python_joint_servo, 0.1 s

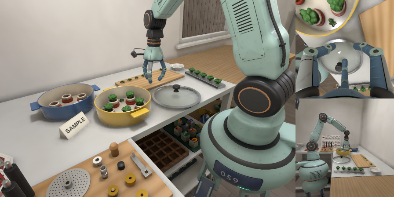R joints 107 18 111 19 56 43, -116 -432 107, 8 -3 -100, -95 -31 -7, 52, tips 0 -35 146, 29 17 147, -30 17 147. Torso joints 154. Base. Camera 481 -28 395, -71 -52 -48, -57 82 -4
arm.servo_j([1.871, 0.318, 1.938, 0.334, 0.970, 0.757])
arm.gripper.move(0.052)
arm.move_thumb(0.000, -0.035, 0.146)
arm.move_index(0.029, 0.017, 0.147)
arm.move_middle(-0.030, 0.017, 0.147)
torso.move(0.154)
base.move(0.000, 0.000, 0.000)

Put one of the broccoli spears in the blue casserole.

arm.servo_j([1.969, 0.290, 2.003, 0.294, 0.955, 0.616])
arm.move_thumb(0.000, -0.034, 0.146)
arm.move_middle(-0.029, 0.017, 0.147)
